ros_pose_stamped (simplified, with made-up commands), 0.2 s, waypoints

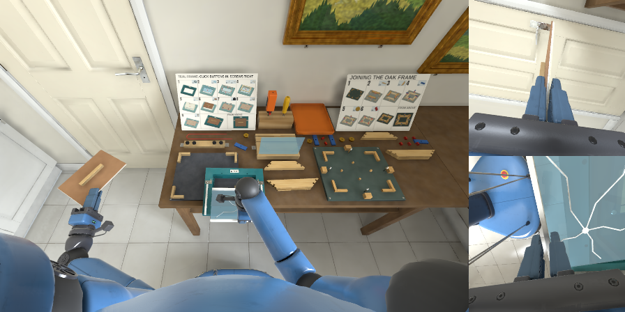R 361 -32 58, -10 4 -99, 100 1 -10, 14. L 414 501 182, 100 9 0, 0 0 -100, 10. Base. Head 0 55. Camera 103 0 858, 57 0 -82, 0 -100 0
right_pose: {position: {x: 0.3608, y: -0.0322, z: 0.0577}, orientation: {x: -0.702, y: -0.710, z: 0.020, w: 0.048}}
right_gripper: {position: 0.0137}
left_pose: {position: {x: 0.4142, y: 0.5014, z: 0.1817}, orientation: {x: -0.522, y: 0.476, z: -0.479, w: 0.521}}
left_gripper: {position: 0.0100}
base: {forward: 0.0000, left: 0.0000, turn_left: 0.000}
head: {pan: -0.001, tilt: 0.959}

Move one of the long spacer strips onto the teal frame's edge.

right_pose: {position: {x: 0.3596, y: -0.0312, z: 0.0486}, orientation: {x: -0.702, y: -0.710, z: 0.019, w: 0.047}}
left_pose: {position: {x: 0.4142, y: 0.5013, z: 0.1822}, orientation: {x: -0.521, y: 0.476, z: -0.480, w: 0.522}}
left_gripper: {position: 0.0000}
base: {forward: -0.0002, left: -0.0001, turn_left: 0.000}
head: {pan: -0.004, tilt: 0.960}
